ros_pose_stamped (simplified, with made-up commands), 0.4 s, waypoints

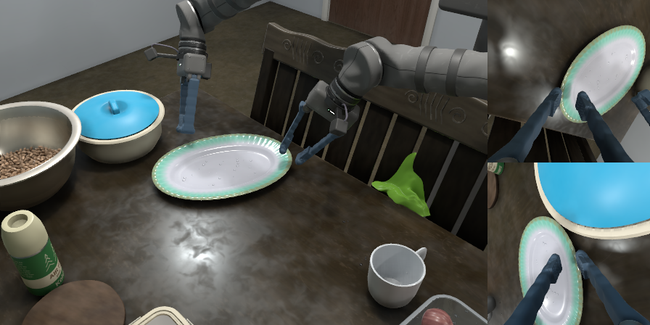R 572 -509 63, 51 27 -82, -41 -76 -51, 26. L 496 -261 62, 25 -44 -86, 30 -81 50, 25. Camera 1162 155 670, -59 -50 -63, -63 78 -2
right_pose: {position: {x: 0.5723, y: -0.5085, z: 0.0625}, orientation: {x: -0.913, y: 0.275, z: -0.216, w: 0.212}}
right_gripper: {position: 0.0256}
left_pose: {position: {x: 0.4964, y: -0.2608, z: 0.0623}, orientation: {x: 0.947, y: 0.181, z: 0.086, w: 0.250}}
left_gripper: {position: 0.0255}

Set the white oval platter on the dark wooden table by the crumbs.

right_pose: {position: {x: 0.5546, y: -0.5180, z: 0.1447}, orientation: {x: -0.913, y: 0.272, z: -0.215, w: 0.216}}
right_gripper: {position: 0.0766}
left_pose: {position: {x: 0.4873, y: -0.2453, z: 0.1469}, orientation: {x: 0.947, y: 0.182, z: 0.087, w: 0.250}}
left_gripper: {position: 0.0787}
